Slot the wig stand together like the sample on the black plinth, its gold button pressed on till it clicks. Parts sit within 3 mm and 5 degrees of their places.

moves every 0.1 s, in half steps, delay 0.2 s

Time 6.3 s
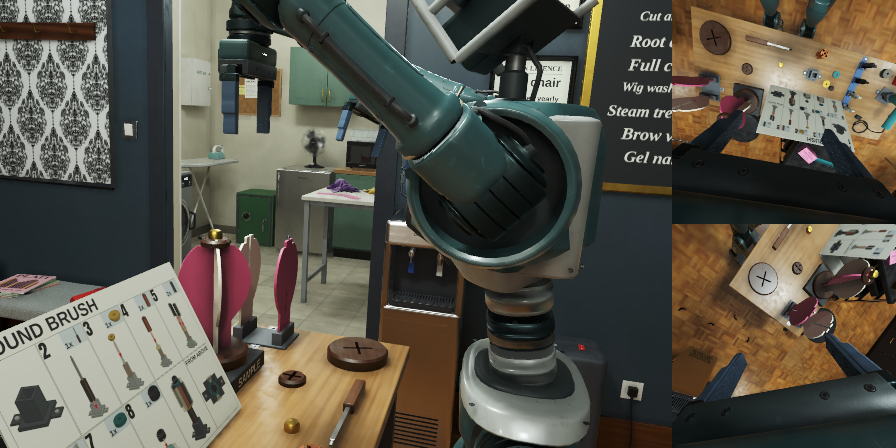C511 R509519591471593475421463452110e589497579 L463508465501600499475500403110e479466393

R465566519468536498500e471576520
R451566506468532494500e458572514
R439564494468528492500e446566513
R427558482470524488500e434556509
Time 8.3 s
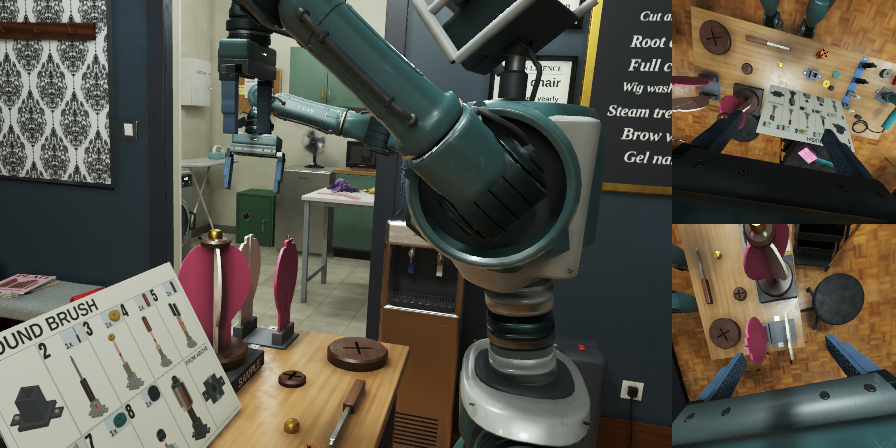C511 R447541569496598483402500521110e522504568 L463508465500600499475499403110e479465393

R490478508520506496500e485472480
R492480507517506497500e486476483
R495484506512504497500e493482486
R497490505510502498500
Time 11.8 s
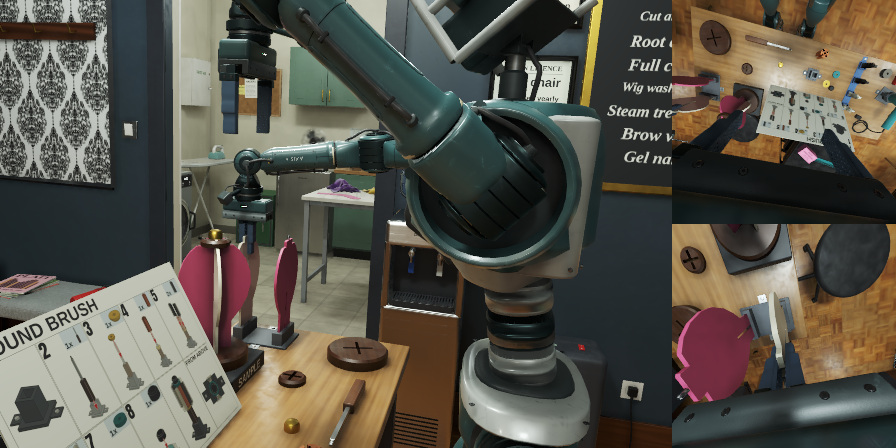C511 R446577572500600500404500526006e521514568 L463508465501600499475499403110e479465393

R500390500500518500500e494446493
R498390499500522500500
R499390502500524500500
R498388499500522500500
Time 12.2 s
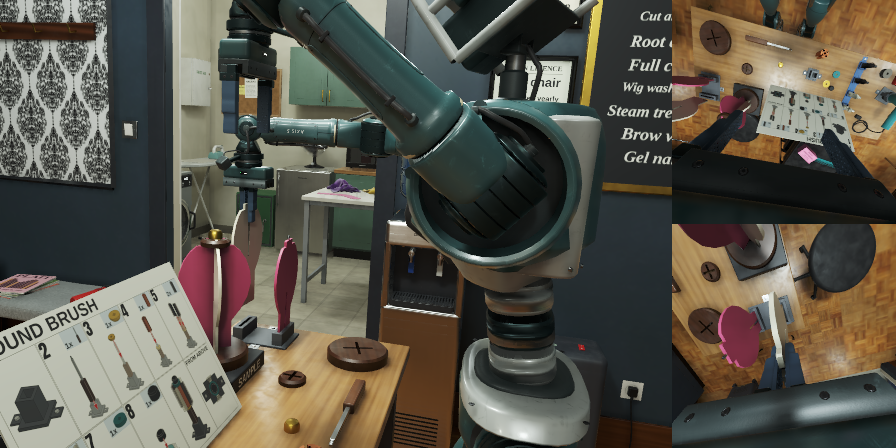C511 R446556572500600500407500537006e520504567 L463508465500600499475499403110e479466393

R500388500500522500500
R505390498502522501500
R516394494502524501500
R530396487500524500500
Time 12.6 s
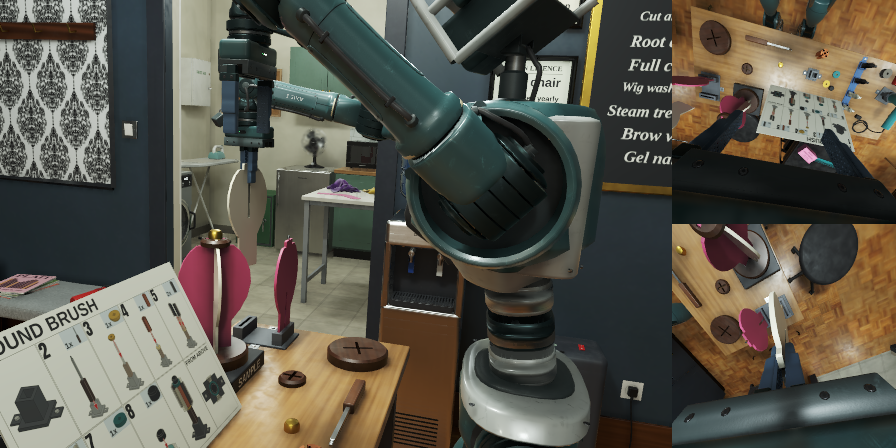C511 R446533572501600500414501552006e518494562 L463508465500600499475499403110e479465393

R550406481500522500500e538450509
R566420475500522500500e563444520
R582438470500524500500e581448530
R593456466500524500500e591456531
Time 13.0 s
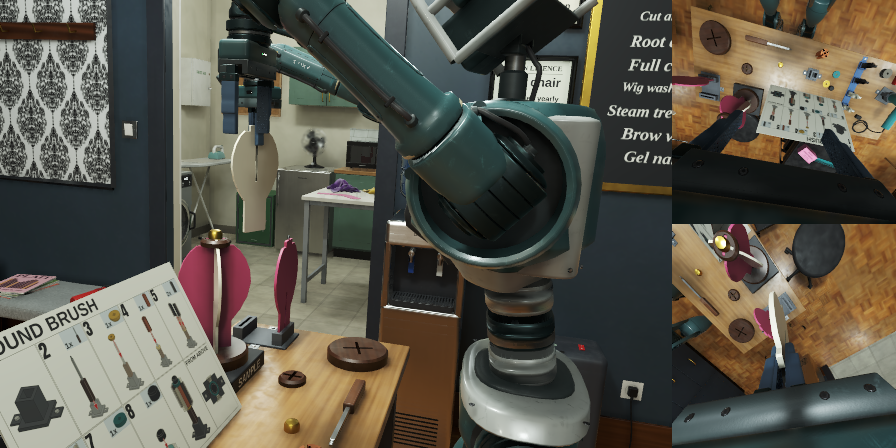C511 R454512569500600500424500565006e525483563 L463508465501600499475499403110e479465393

R599476462498522499500e599462530
R602492461498522499500e599478530
R602508459498522499500e592502534
R602524461498524499500e583522536
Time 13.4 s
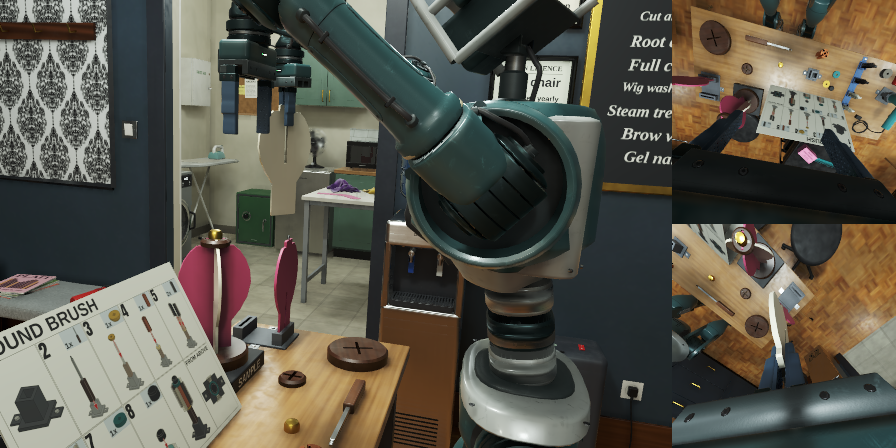C511 R473503561500600500436500577006e545475569 L463508465501600499475500403110e479465393

R596540463499524497500e574534534
R589554464499522497500
R581568467498522499500
R571578471498522499500
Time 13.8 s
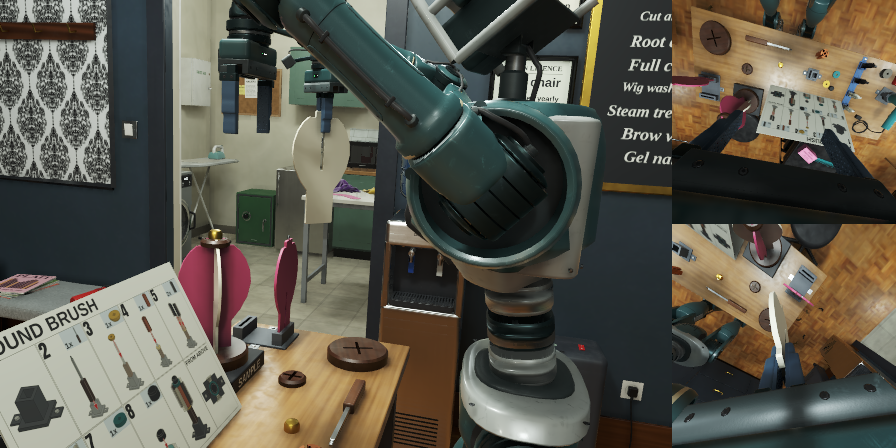C511 R494509553500600500450500587006e562482576 L463508465501600499475500403110e479465393

R560588475500522500500
R549596481500522500500
R538602484498522499500
R527606488498522499500
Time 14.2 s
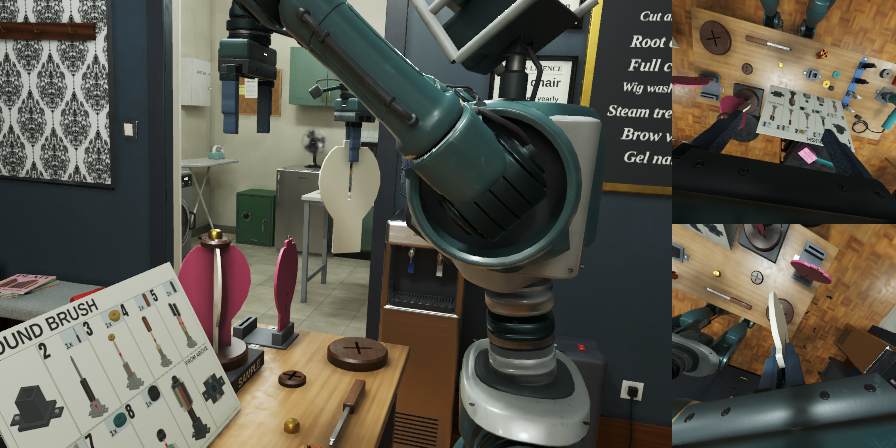C511 R509529547500600500467500594006e572496581 L463508465501600499475500403110e479465393

R516608494500524500500
R508608497500522500500
R503604497500522500500
R501598498500520500500
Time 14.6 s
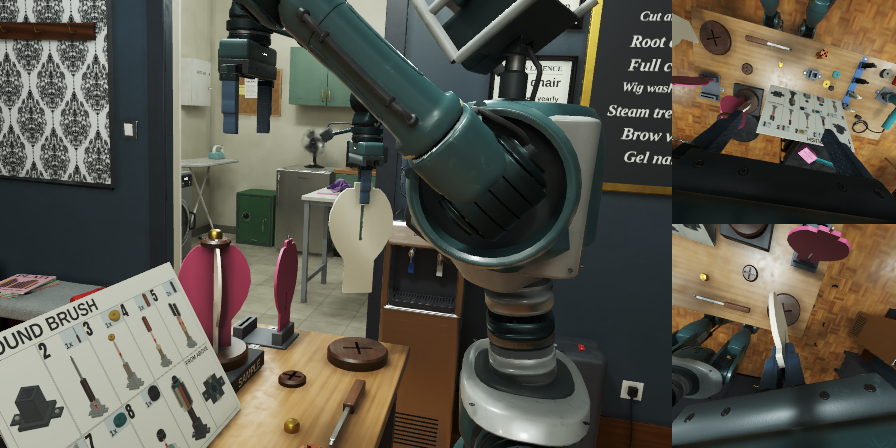C511 R513549545500600500481500598006e577507583 L463508465501600499475500403110e479465393

R501578498500516500500
R501554498500510500500
R500526500500506500500
hold
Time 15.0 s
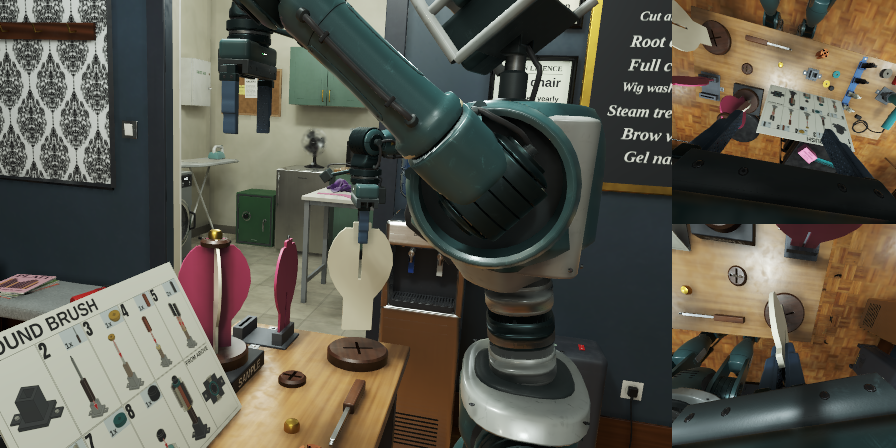C511 R513569545501600500495500600006e577511583 L463508465500600499475499403110e479465393

hold
hold
hold
R505516503500494500500
R510530502500490500500
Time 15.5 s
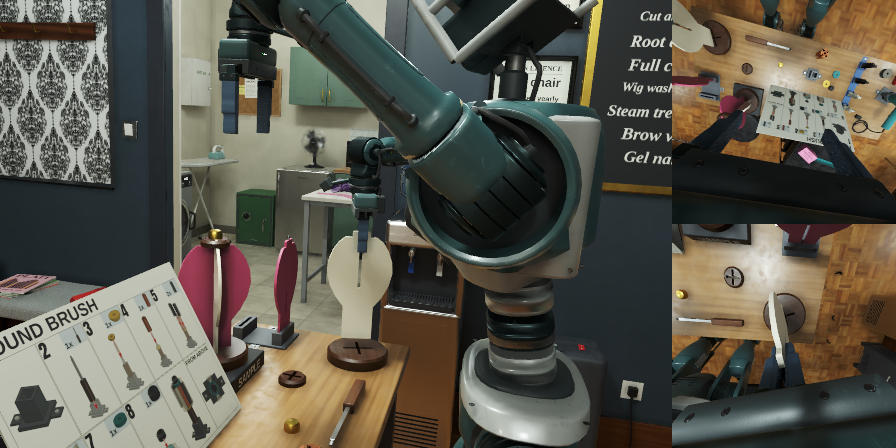C511 R513570545501600499496501600006e577511583 L463508465500600499475499403110e479465393

R508524502
R502510501
hold
hold
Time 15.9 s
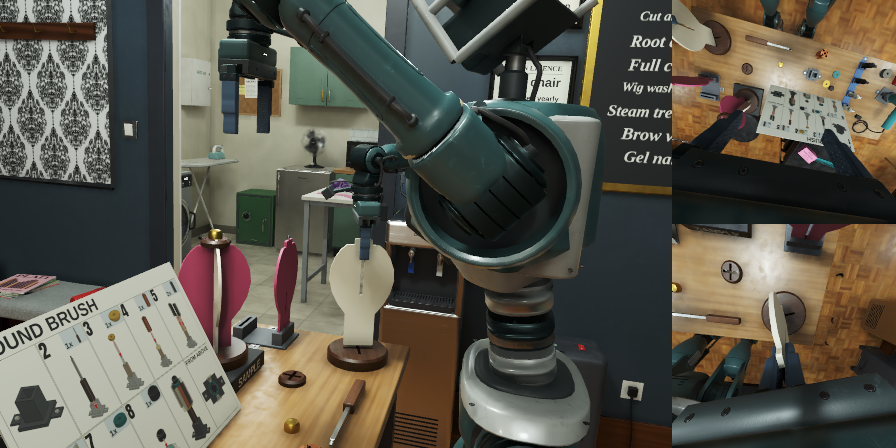C511 R514574545501600500492500600006e578513583 L463508465500600499475499403110e479465393

R500498500
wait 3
R502502501
R503506499
R503512499
R500514500
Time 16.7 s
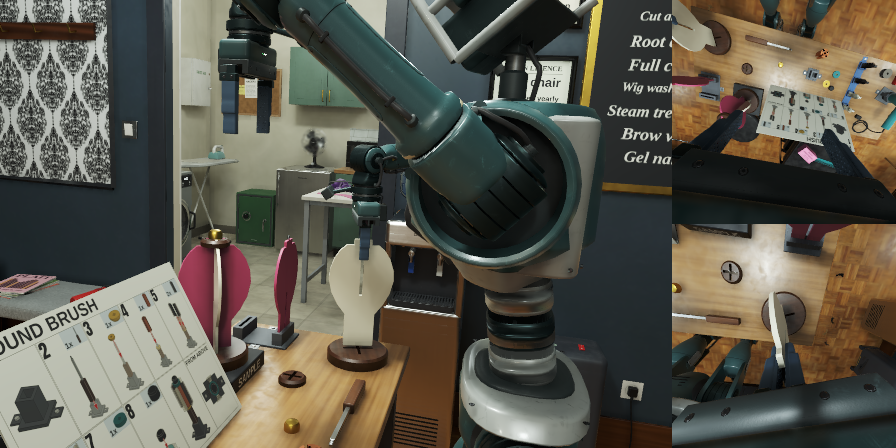C511 R514575545501600500492500600006e579513583 L463508465500600499475499403110e479465393

R500510500500496500500
R500506500500492500500
R500506500500500500500
R500508500500510500500
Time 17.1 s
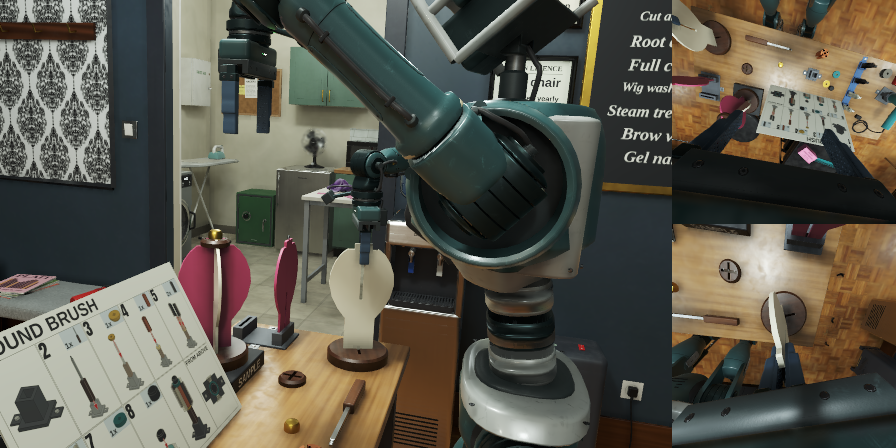C511 R514577545501600500490500599006e578513583 L463508465500600499475499403110e479465393

R500508500500508500500
R500506500500500500500
hold
hold
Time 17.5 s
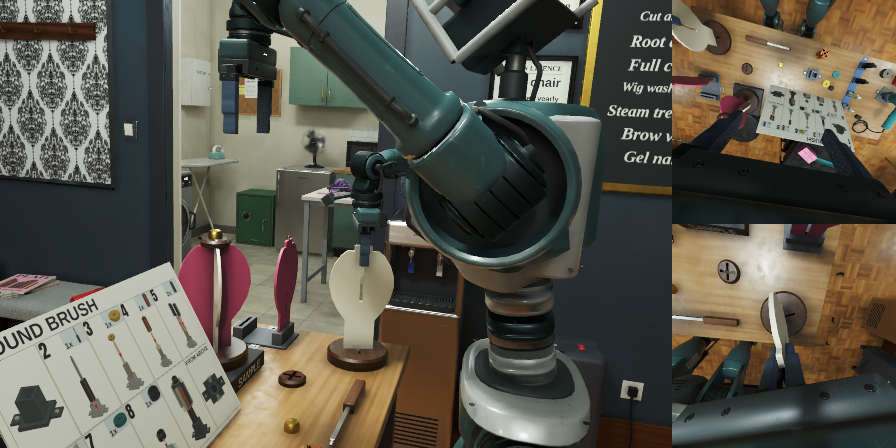C511 R514578545501600500493500600006e578513583 L463508465500600499475499403110e479465393

hold
R500508500
R500514500
R500514500
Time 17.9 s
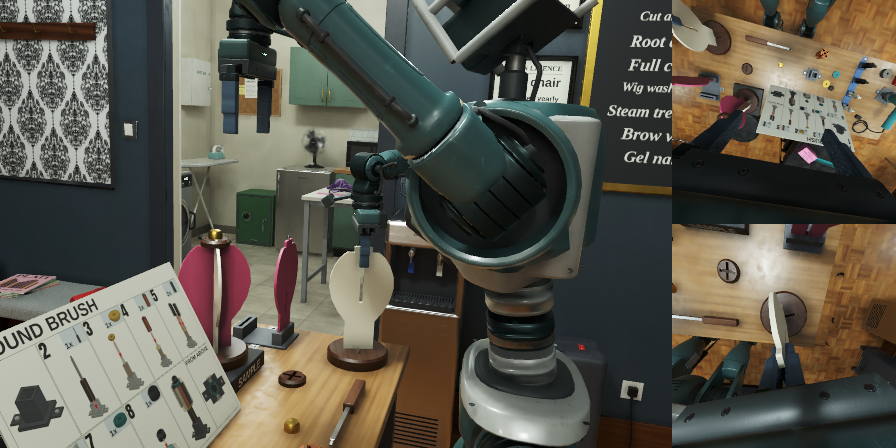C511 R514579545501600500492500600006e578513583 L463508465500600499475499403110e479465393

R500510500
R500504500
R500502500498500499524
R500500500
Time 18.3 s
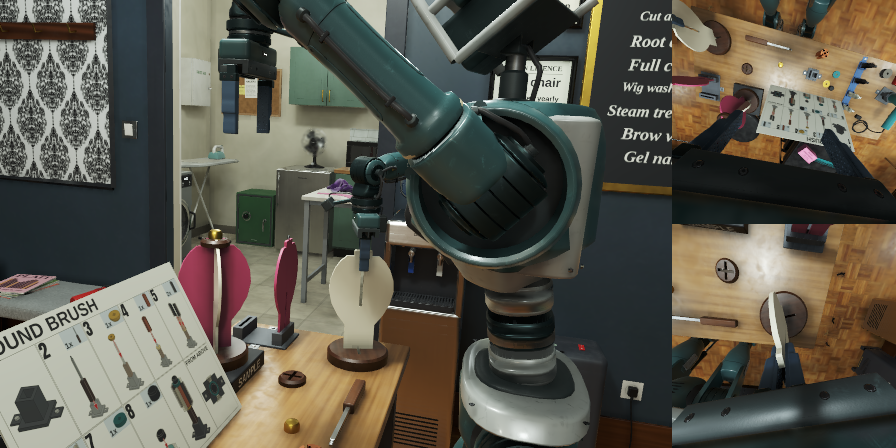C511 R515580545501600500492500600006e578513583 L463508465500600499475500403110e479465393

hold
hold
hold
hold
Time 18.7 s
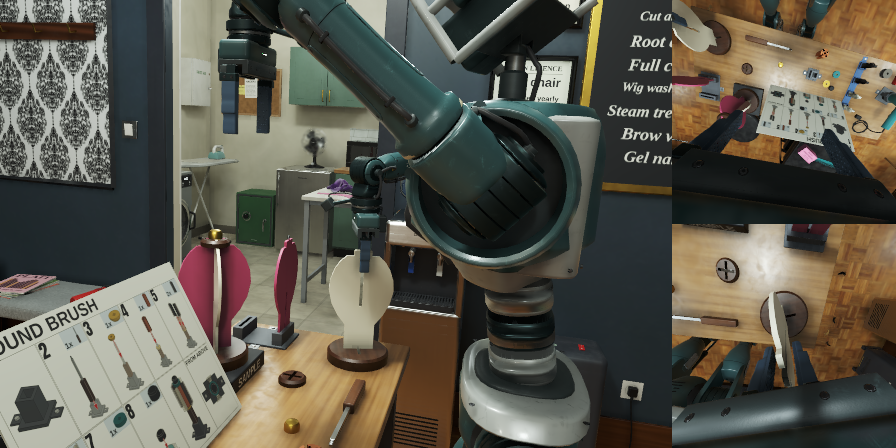C511 R515581545501600499492501600030e578513583 L463508465500600499475499403110e479465393

R500496500500500500510
R500474500
R500446500
R499420502502496501500
R497410501500492500500
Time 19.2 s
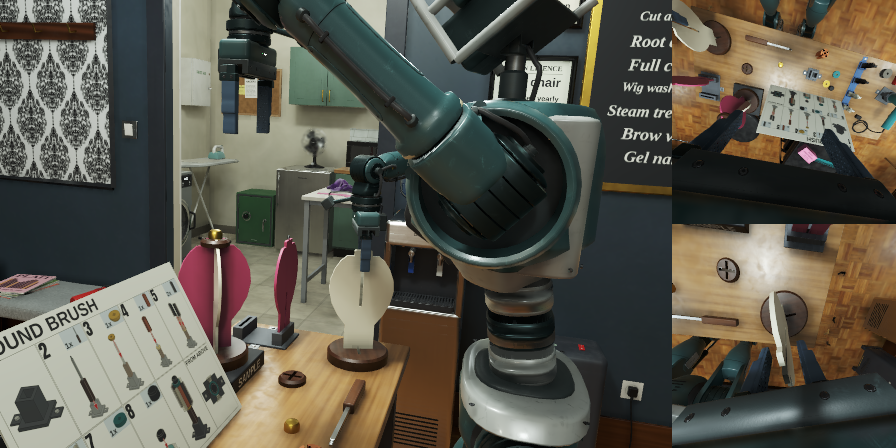C511 R515577545501600499493501600040e579513583 L463508465500600499475499403110e479465393

R485424504500482500500
R470448508501470498500e469482505
R457468511501462498500e459480503
R450478512500462500500
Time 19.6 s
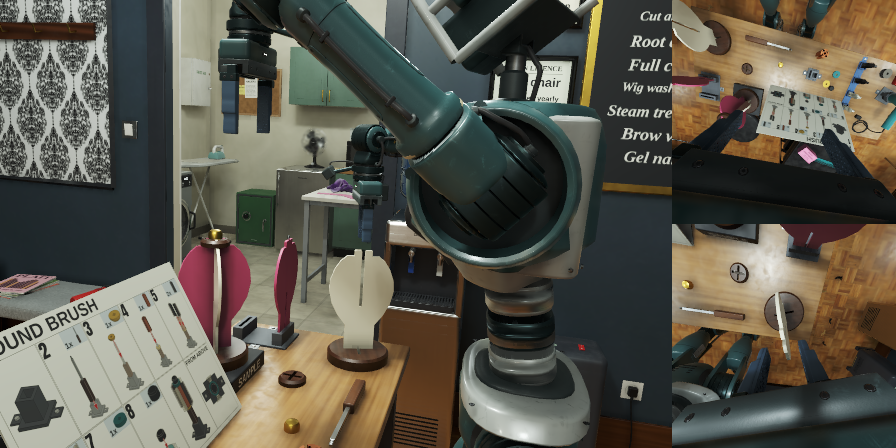C511 R513560546500600500483500599040e576510583 L463508465500600499475499403110e479465393

R447482515500462500500
R446488517500462500500
R446494517500462500500
R444494516499464502500
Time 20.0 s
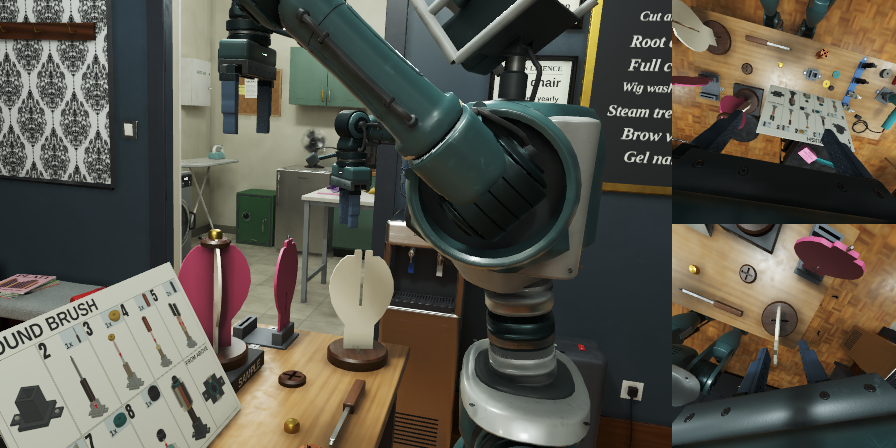C511 R502556549501600500456501590040e567505583 L463508465500600499475499403110e479466393

R445496514499464502500
R447498515500462500500
R446502517500462500500e456484491
R444504516500462500500e460482491
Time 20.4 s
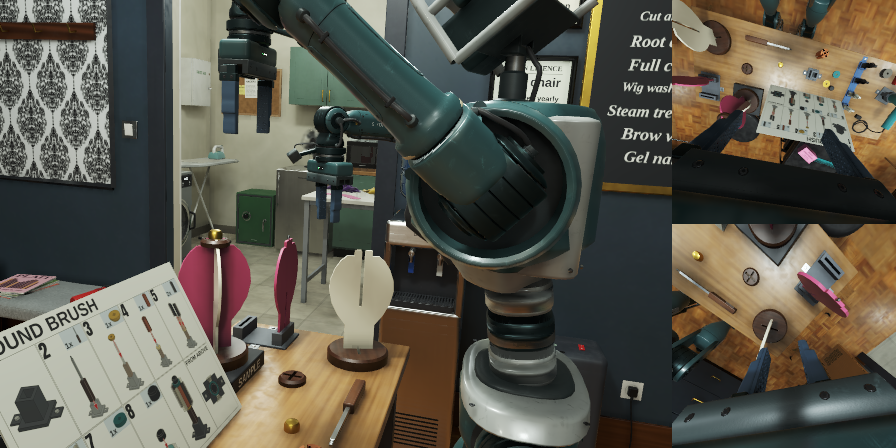C511 R491555552501600500434501575040e558502582 L463508465500600499475499403110e479465393

R446504517499462502500
R447506515499462502500
R447510515502464501500
R448516513502464501500
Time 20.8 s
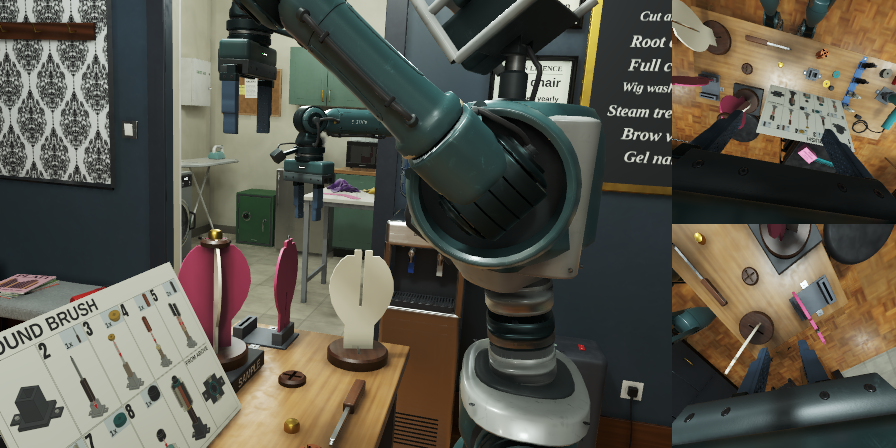C511 R479555556501600499416501554040e549500580 L463508465500600499475499403110e479465393

R457520511500466500500
R469522510499472502500
R484516506499484502500
hold
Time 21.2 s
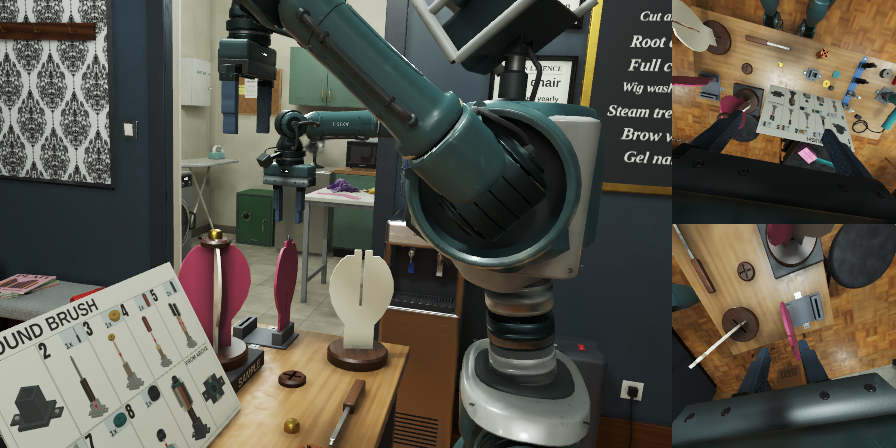C511 R469559558501600500405501531040e541501578 L463508465500600499475499403110e479465393

hold
hold
hold
R501526498500498500500
R501552494
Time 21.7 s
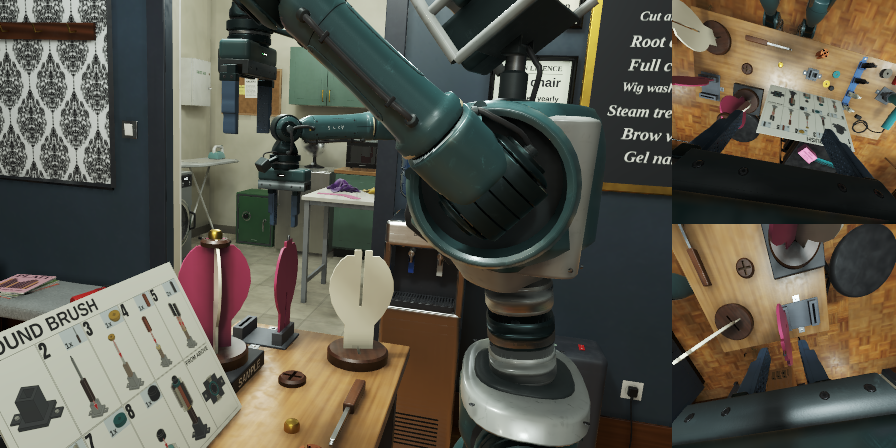C511 R468560559500600500404500526040e541501578 L463508465500600499475499403110e479465393

R500576496
R499584497502500501500
R500574500e492516498
R500552500
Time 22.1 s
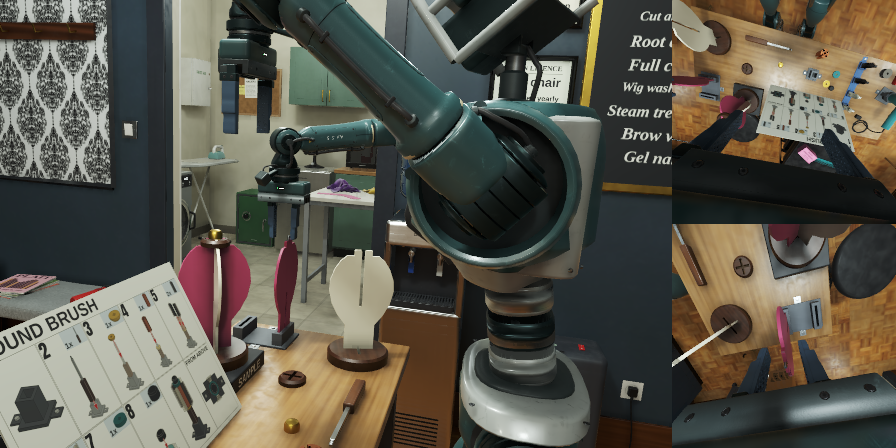C511 R468574558500600500403500526040e539506578 L463508465500600499475499403110e479465393

R500526500500500500500
hold
hold
R500498500500500500460
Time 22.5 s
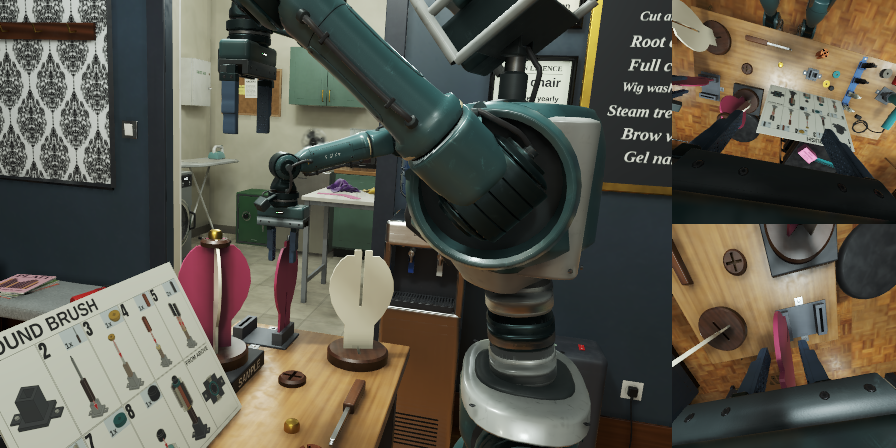C511 R468582558500600500403500526040e538507578 L463508465500600499475500403110e479466393

hold
hold
hold
hold
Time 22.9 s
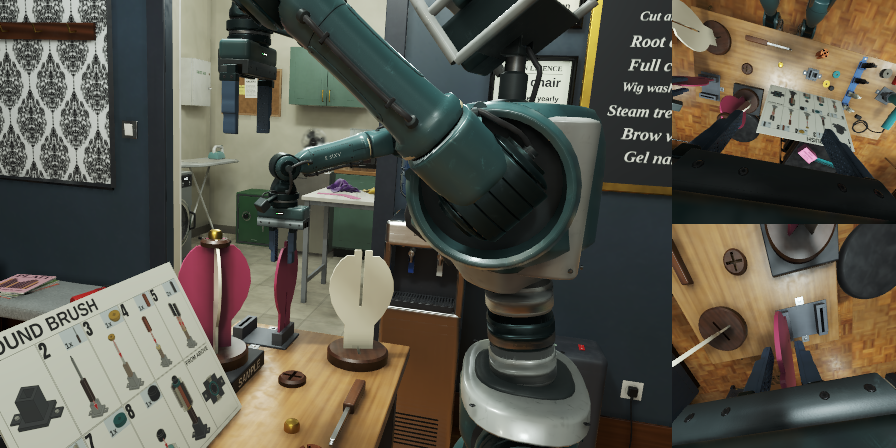C511 R468581558500600500403500526021e538507578 L463508465500600499475499403110e479466393

hold
R502500501
hold
hold
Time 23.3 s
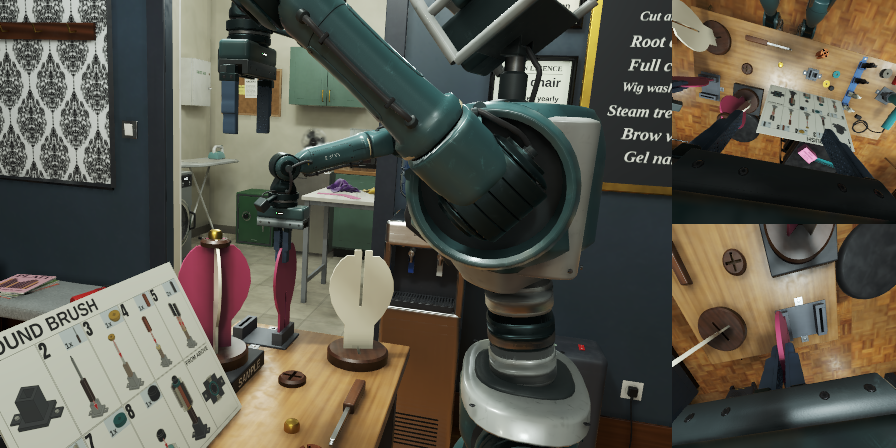C511 R468581558499600500403499526005e538507578 L463508465500600499475499403110e479466393

hold
R500474500
R500444500
R500414500501496498500
R500398500500494500500
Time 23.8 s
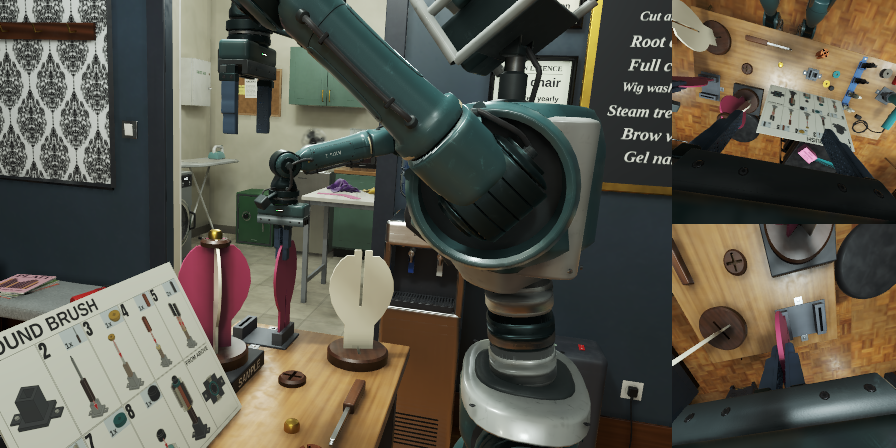C511 R468574558500600500403500525005e539506578 L463508465501600499475499403110e479466393

R498390499500492500500
R498392499500490500500
R498392499500490500500e500460491
R498392499500490500500e497456488
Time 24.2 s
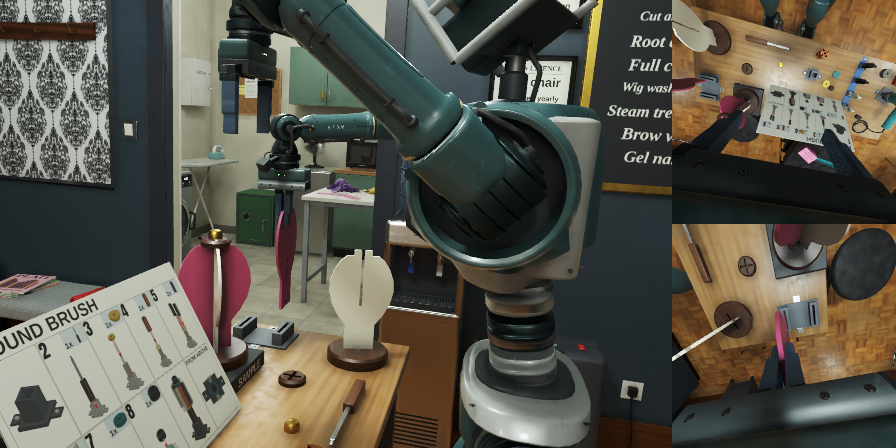C511 R468551558500600500402500519005e540499577 L463508465501600499475499403110e479466393

R500390500501490498500
R505394498501490498500
R519398491500490500500
R538406484500490500500
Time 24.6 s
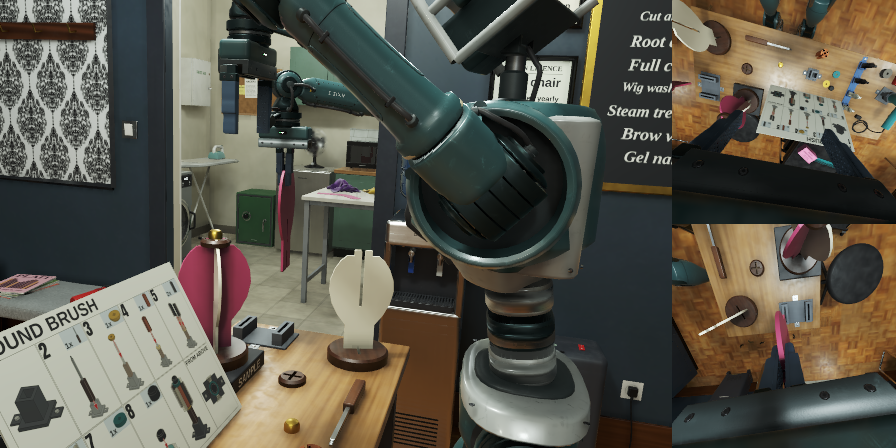C511 R468531558501600500401501513005e540491574 L463508465501600499475499403110e479465393

R559418477500490500500
R573434470500490500500e550474506
R587452465498490499500e562476509
R595464462498490499500e569478508
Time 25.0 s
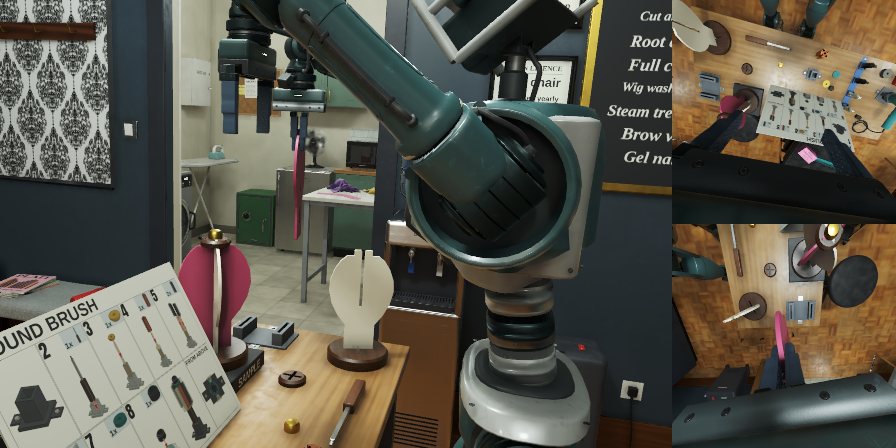C511 R480514553500600500400500505005e546485575 L463508465501600499475499403110e479466393

R597478461499490497500e566494510
R597488461499490497500e560510514
R595502462499492497500e554522516
R587512465498492499500e548528515
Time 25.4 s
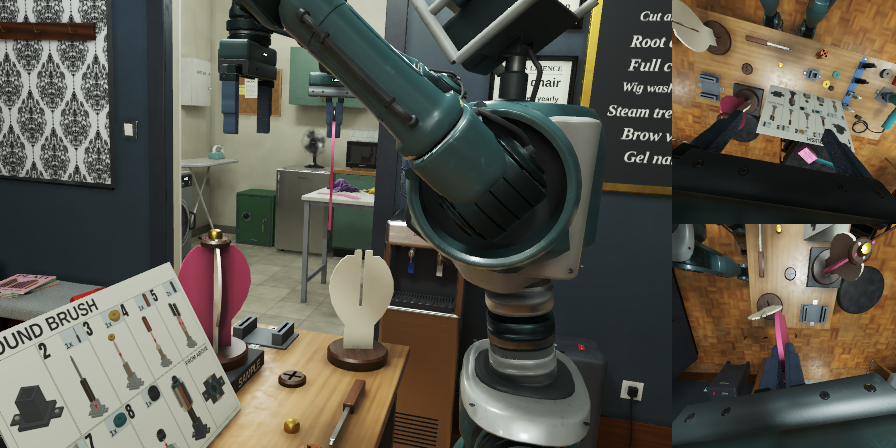C511 R500508545500600500400500497005e560484577 L463508465501600499475500403110e479466393

R565522473500494500500e536526512
R539524483500496500500
R518518490
hold
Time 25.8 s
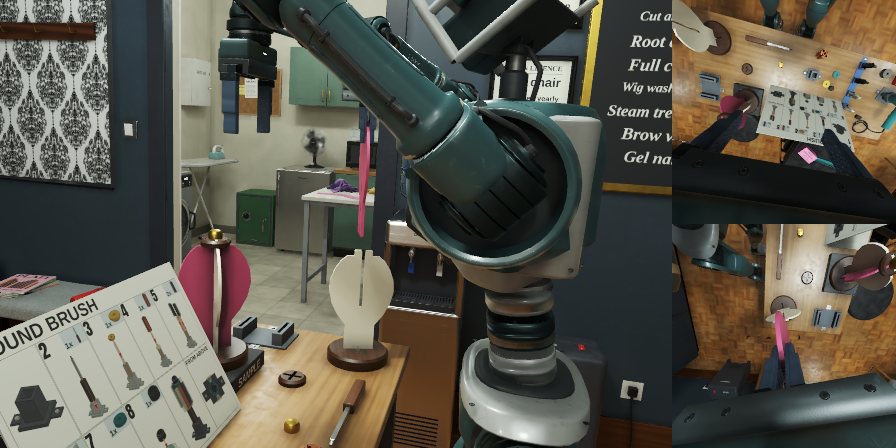C511 R514512539500600500400500493005e568489579 L463508465500600499475499403110e479465393

hold
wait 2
R503508497502498501500
R508520493502496501500
R505528494
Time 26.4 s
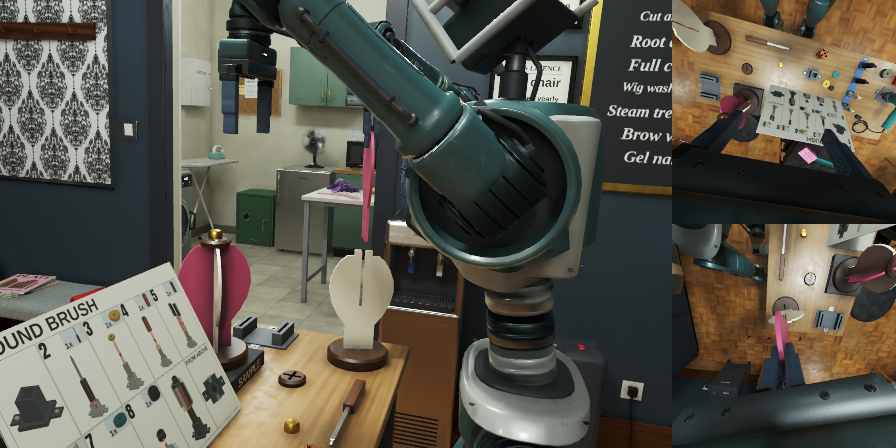C511 R514513539500600500400500493005e569490580 L463508465501600499475499403110e479465393

R502534496
R500548500
R500560500
R500572500
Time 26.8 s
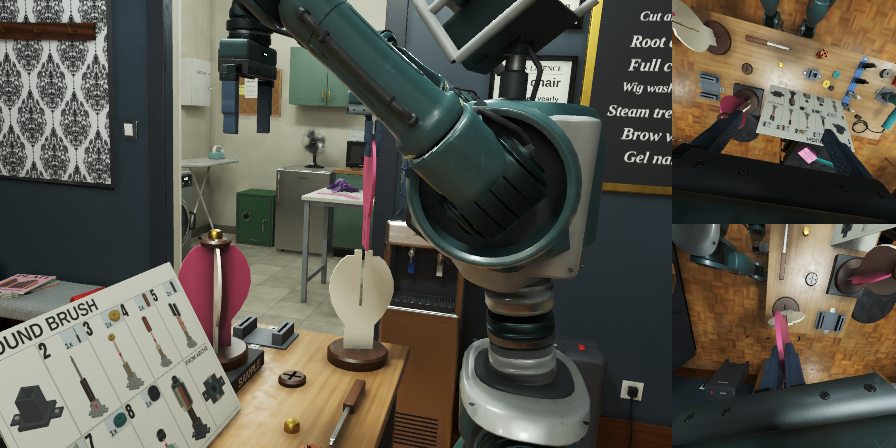C511 R515520538500600501400500491005e570494581 L463508465500600499475499403110e479465393

R501582498
R503578499
R502564501
R502538501
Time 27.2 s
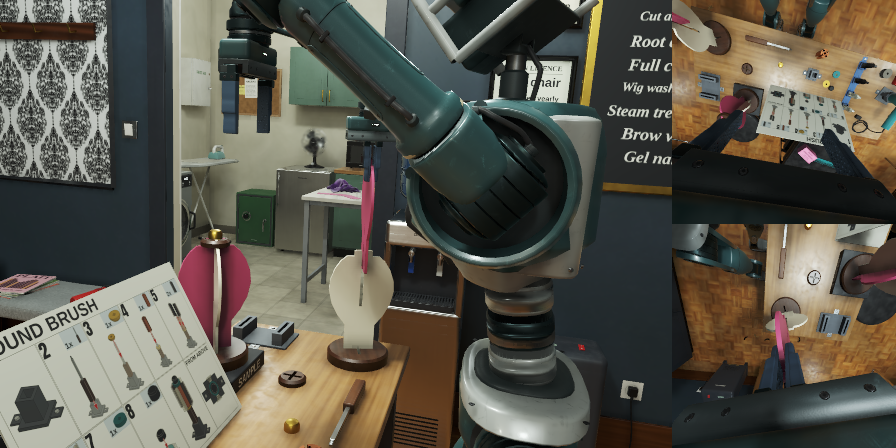C511 R515536538500600501400500491005e572500583 L463508465500600499475500403110e479465393

R500516500
hold
hold
hold
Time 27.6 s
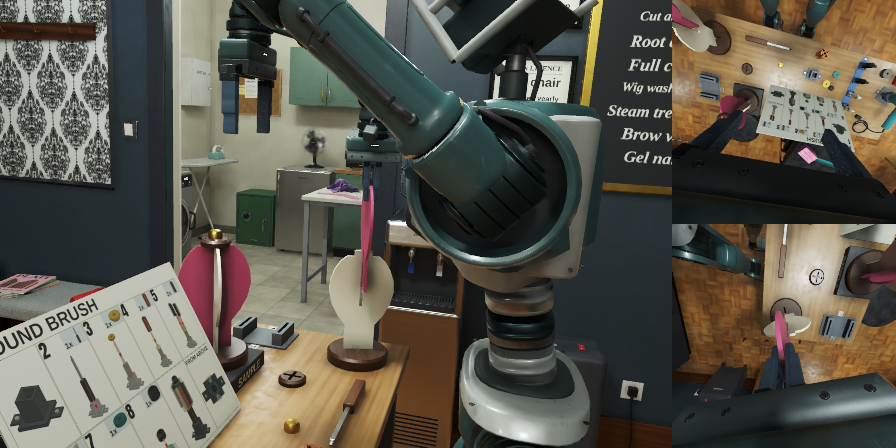C511 R515541538500600501400500491005e573503583 L463508465500600499475500403110e479465393

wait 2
R498516499
R497528501
R497536501
R497538501
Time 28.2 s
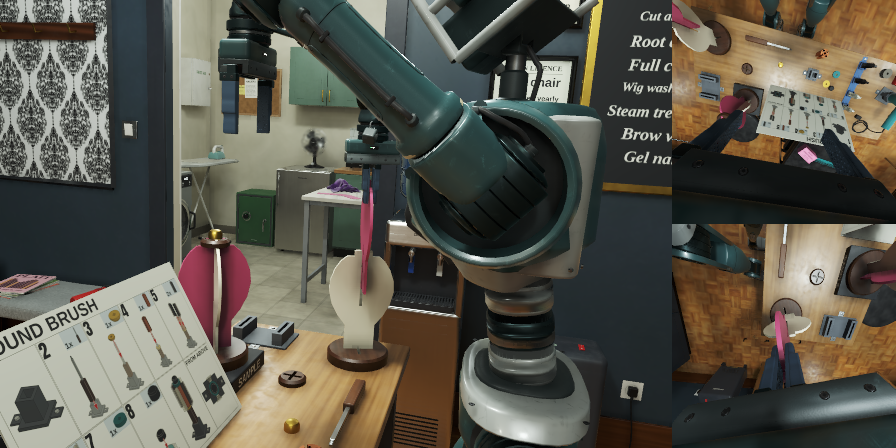C511 R515544538500600501400500491005e573503583 L463508465500600499475500403110e479465393

R500536500
R500532500
R500530500
R500530500
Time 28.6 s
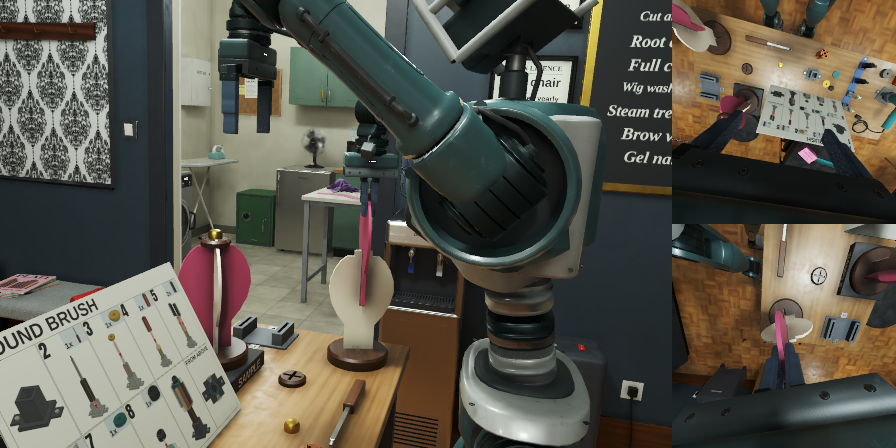C511 R515550538500600501400500491005e573506583 L463508465500600499475500403110e479465393

R500520500
hold
R500504500
hold
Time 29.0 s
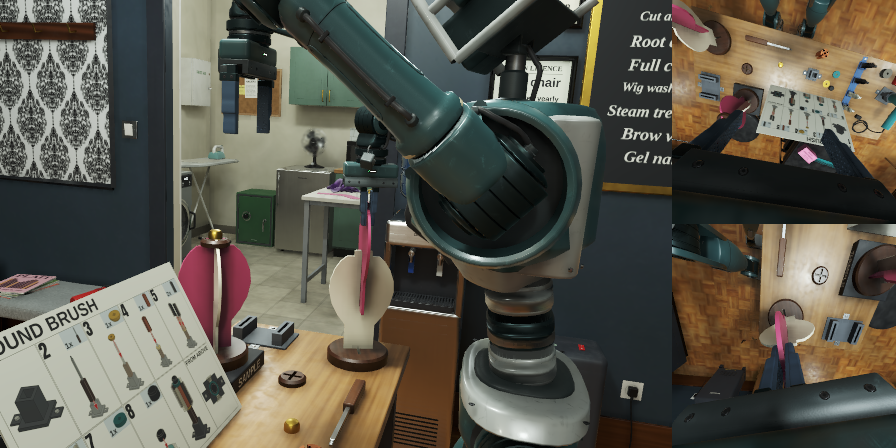C511 R515554538500600501400500491005e573507583 L463508465500600499475500403110e479465393

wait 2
R499524502497500501500
R499548502e511510501
R499572502e508514502
R499584502
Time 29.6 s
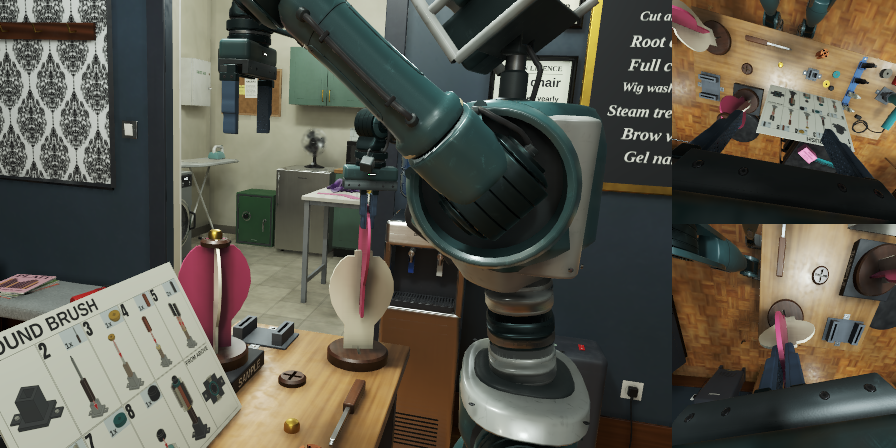C511 R515558538499600501400499491005e574508583 L463508465500600499475500403110e479465393

R500584500
R501572498
R501552498
R500534500
